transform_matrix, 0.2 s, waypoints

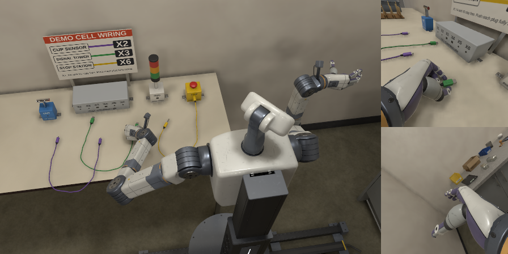R 377 -483 501, 76 -64 -14, -64 -77 4, 96, tips 15 -12 123, 21 106 124, 4 106 125, -13 107 122, -28 104 102. L 553 426 12, 64 -20 -74, -30 -95 0, 10, tips 16 -29 123, 16 -64 124, 6 -44 73, -10 -40 66, -21 -39 59. Base. Camera -635 341 1647, 57 -10 -81, -15 -99 1
right matrix: 0.131 -0.639 0.758 0.377 -0.063 -0.768 -0.637 -0.483 0.989 0.035 -0.141 0.501; gripper: 0.096; thumb: 0.015 -0.012 0.123; index: 0.021 0.106 0.124; middle: 0.004 0.106 0.125; ring: -0.013 0.107 0.122; little: -0.028 0.104 0.102
left matrix: 0.707 -0.304 0.639 0.553 -0.229 -0.953 -0.200 0.426 0.669 -0.005 -0.743 0.012; gripper: 0.010; thumb: 0.016 -0.029 0.123; index: 0.016 -0.064 0.124; middle: 0.006 -0.044 0.073; ring: -0.010 -0.040 0.066; little: -0.021 -0.039 0.059
base: 0.000 0.000 0.000

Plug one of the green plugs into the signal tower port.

left matrix: 0.708 -0.303 0.638 0.553 -0.229 -0.953 -0.199 0.426 0.668 -0.005 -0.744 0.011; gripper: 0.013; thumb: 0.014 -0.025 0.124; index: 0.015 -0.069 0.125; middle: 0.006 -0.044 0.075; ring: -0.010 -0.040 0.067; little: -0.021 -0.039 0.060
base: 0.001 0.000 0.000
